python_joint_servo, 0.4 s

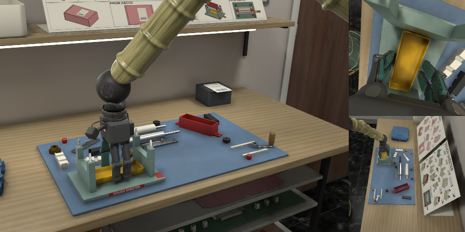R joints 128 -16 16 87 -6 -39 137, 786 72 45, 0 0 -100, 94 -35 0, 70. Torso joints 603. Base. Camera 87 687 562, 59 -72 -37, -77 -64 3
arm.servo_j([2.226, -0.272, 0.281, 1.518, -0.100, -0.681, 2.392])
arm.gripper.move(0.070)
torso.move(0.603)
base.move(0.000, 0.000, 0.000)

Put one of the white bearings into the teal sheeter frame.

arm.servo_j([2.253, -0.265, 0.290, 1.524, -0.102, -0.701, 2.394])
